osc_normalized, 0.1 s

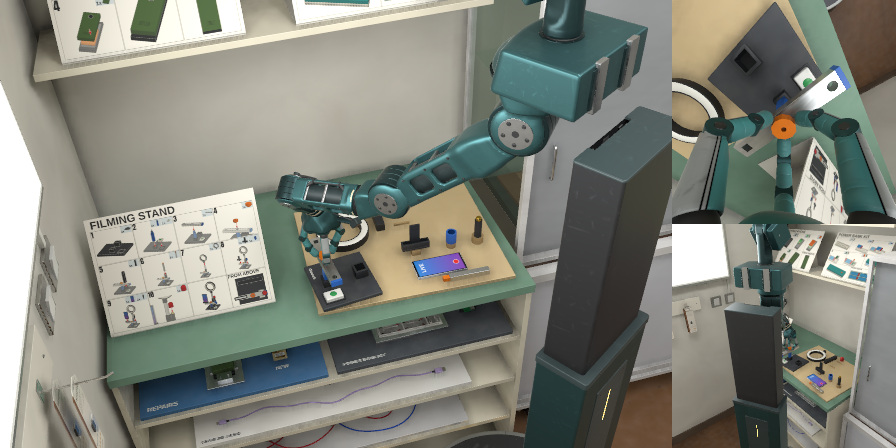R 556 86 130, 0 1 -100, 10 100 1, 30, tips 0 -24 152, 20 12 152, -20 11 153. Base. Camera -513 991 1375, 58 -51 -64, -71 -70 -7

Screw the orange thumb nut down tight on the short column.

[0.002, 0.004, -0.001, -0.001, 0.002, 0.288, 0.56, 0.000, 0.000, 0.000, 0.007, 0.007, 0.000, -0.008, 0.005, 0.000, 0.000, 0.000, 0.000]
